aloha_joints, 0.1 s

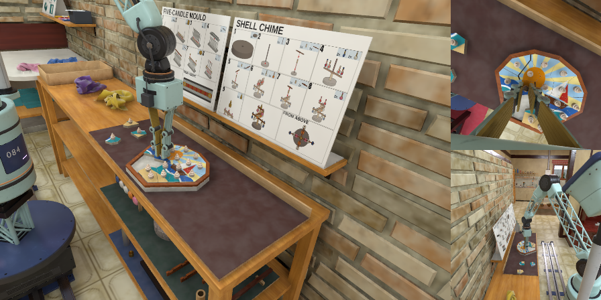R joints 6 37 113 0 30 -68, 731 -69 59, 0 0 -100, 89 -46 0, 15. Torso joints 22. Base. Camera 975 -872 522, -4 88 -48, 99 8 7
[0.099, 0.648, 1.965, 0.002, 0.527, -1.193, 0.09, 0.022, 0.000, 0.000, 0.000]

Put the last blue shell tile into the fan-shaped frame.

[0.099, 0.650, 1.965, 0.000, 0.526, -1.191, 0.16, 0.022, 0.000, 0.000, 0.000]
